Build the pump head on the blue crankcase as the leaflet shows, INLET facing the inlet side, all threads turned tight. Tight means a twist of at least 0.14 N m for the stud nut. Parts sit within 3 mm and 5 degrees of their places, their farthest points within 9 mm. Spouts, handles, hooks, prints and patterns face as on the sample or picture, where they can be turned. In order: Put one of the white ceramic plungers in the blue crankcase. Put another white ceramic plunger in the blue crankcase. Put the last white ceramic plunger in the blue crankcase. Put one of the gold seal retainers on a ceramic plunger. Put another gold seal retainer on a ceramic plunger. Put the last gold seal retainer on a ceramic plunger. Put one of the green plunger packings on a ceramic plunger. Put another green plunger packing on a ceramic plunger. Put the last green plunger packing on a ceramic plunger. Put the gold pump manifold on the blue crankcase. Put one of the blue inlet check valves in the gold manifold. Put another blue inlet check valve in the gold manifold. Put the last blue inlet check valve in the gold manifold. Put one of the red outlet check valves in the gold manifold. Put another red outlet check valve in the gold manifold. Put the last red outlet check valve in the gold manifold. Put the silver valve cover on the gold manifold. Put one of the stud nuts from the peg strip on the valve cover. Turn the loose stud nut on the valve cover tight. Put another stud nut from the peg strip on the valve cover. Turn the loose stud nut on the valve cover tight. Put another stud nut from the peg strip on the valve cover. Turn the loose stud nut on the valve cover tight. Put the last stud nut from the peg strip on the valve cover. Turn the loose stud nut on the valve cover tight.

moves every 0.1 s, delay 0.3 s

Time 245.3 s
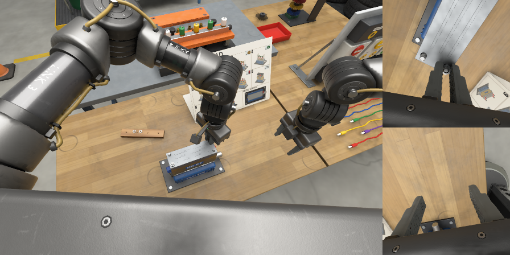C560 R581643313500600500535500406068e632545298 L515644316500600500440500580012e462548329 E503560

L500500500500563500500e506485498
L500500500500564500500
L500500500500563500500e509482496
L500500500500563500500
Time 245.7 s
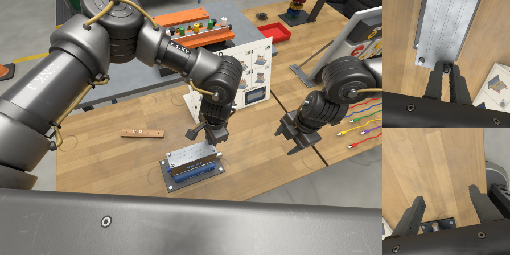C560 R581643313500600500535500406068e632545298 L515644316500600500469500595012e463546328 E503560

L500500500500563500500e506491497
L500500500501563500500e502496499
L500500499500563500500e500502500
L500500499500564500500
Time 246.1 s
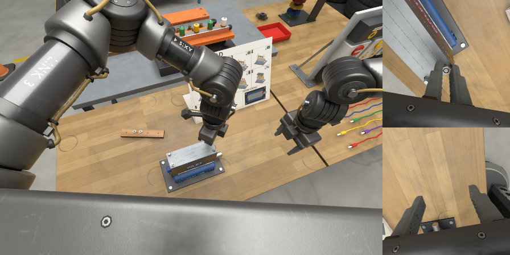C560 R581643313500600500535500406068e632545298 L515644316500600500555500583012e466539327 E503560

L500500499500564500500e500502500
L500500499501564500500e500502500
L500500499500564500500e500503500
L500500499500564500500e502499499
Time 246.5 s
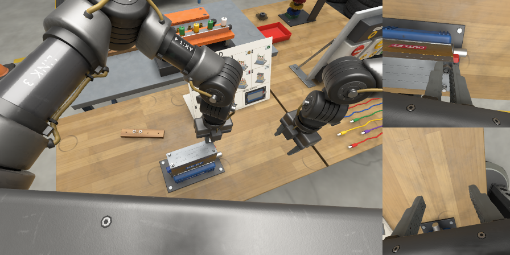C560 R581643313500600500535500406068e632545297 L515644316500600500600500510012e467538326 E503560

L499500499500563500500e500501500
L499500499500564500500e500498500
L499500500500563500500e500501500
L499500500501564501500e500502500
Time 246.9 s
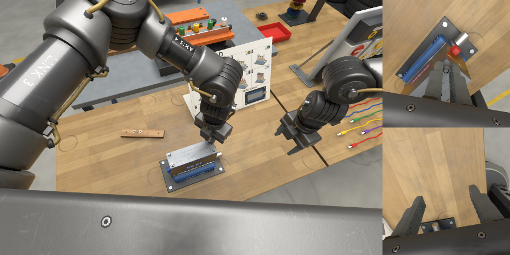C560 R581643313500600500535500406068e632545297 L515644316500600500570500428012e467539326 E503560

L499500500501564500500e500502500
L499500500500564500500e500500500
L499500500500563501500e502499499
L499500500501563500500e499503500
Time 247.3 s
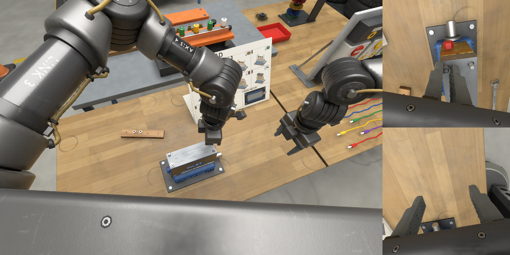C560 R580643313500600500535500406068e632545298 L515644316500600500487500401012e466539327 E503560

L499500500500556500500
L499500500500545500510
L499500500500526500509
hold
